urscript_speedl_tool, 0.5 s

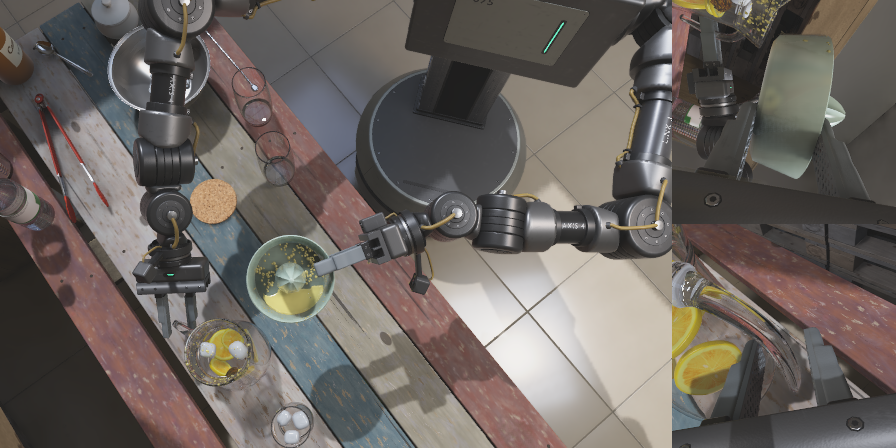R -264 973 73, 3 50 -87, -100 0 -4, 32. L -19 834 154, -93 1 -37, 8 -97 -23, 42. Camera 1073, 0 97 26, 100 0 0

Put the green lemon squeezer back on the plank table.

speedl(in_tool([-0.002, -0.015, -0.100, 0.02, -0.03, 0.00]), a=5) # right
rq_move(182) # right
speedl(in_tool([0.026, -0.111, -0.120, -0.02, 0.07, 0.20]), a=5) # left
rq_move(181) # left
